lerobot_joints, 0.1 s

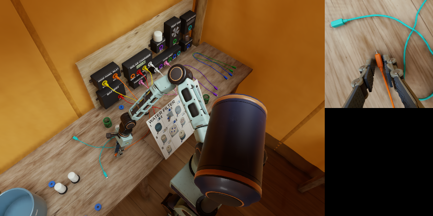R joints 31 71 53 113 -80 28 -7, 475 198 32, 8 37 -93, 98 -22 0, 22. Torso joints 422. Base. Camera -60 385 1229, 39 -41 -82, -72 -70 1
{"j1.pos": 30.6, "j2.pos": 71.0, "j3.pos": 53.4, "j4.pos": 112.5, "j5.pos": -79.8, "j6.pos": 27.9, "j7.pos": -7.2, "grip.pos": 16, "t1.pos": 421.9, "forward.pos": 0.0, "left.pos": 0.0, "turn_left.pos": 0.0}

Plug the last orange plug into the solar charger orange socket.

{"j1.pos": 30.2, "j2.pos": 71.4, "j3.pos": 52.6, "j4.pos": 112.2, "j5.pos": -80.6, "j6.pos": 27.3, "j7.pos": -6.8, "grip.pos": 16, "t1.pos": 421.9, "forward.pos": 0.1, "left.pos": 0.0, "turn_left.pos": 0.0}
